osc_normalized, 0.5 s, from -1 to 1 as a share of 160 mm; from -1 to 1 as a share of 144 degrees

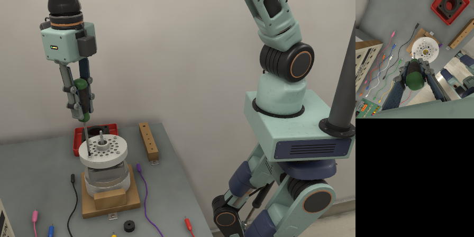R 556 155 296, 0 2 -100, -46 -89 -1, 26. Base. Camera 385 810 642, -6 -86 -51, -100 7 0

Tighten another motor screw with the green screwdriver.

[0.003, 0.007, -0.001, -0.001, 0.005, -0.393, 1.00, 0.000, 0.000, 0.000]
